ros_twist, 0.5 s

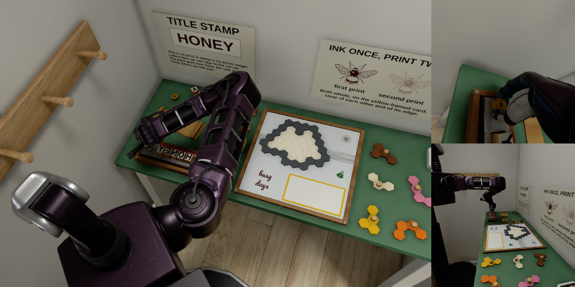R 472 -146 40, 0 0 -100, 99 12 0, 18, tips 13 24 104, 20 54 105, 5 57 105, -8 35 48, -18 35 43. Base. Camera -216 -122 980, 51 -19 -84, -49 -87 -10

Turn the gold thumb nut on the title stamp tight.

twist: {linear: {x: 0.001, y: 0.000, z: 0.001}, angular: {x: 0.00, y: -0.01, z: -1.07}}
gripper: {position: 0.003}
thumb: {thumb_x: 0.000, thumb_y: 0.000, thumb_z: 0.000}
index: {index_x: 0.000, index_y: 0.000, index_z: 0.000}
middle: {middle_x: 0.000, middle_y: 0.000, middle_z: 0.000}
ring: {ring_x: 0.000, ring_y: 0.000, ring_z: 0.000}
little: {little_x: 0.000, little_y: 0.000, little_z: 0.000}
cmd_vel: {linear: {x: 0.000, y: 0.000}, angular: {z: 0.000}}
